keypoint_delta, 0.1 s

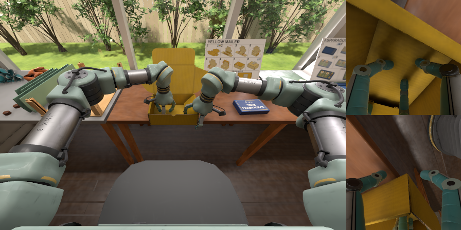R 120 449 400, -13 99 10, -87 -6 -49, 86, tips 0 -46 146, 40 23 147, -52 29 146. L -45 463 464, 0 100 2, -84 -1 54, 48, tips 0 35 146, 25 -16 144, -29 -14 145. Base. Head 0 46. Camera 1224, 0 72 69, 100 0 0

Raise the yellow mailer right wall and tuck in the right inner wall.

R497500503481498496530503486t500506499i494496499m513494500 L499515499492500502508499490t500502500i507498502m497496502 B500500500
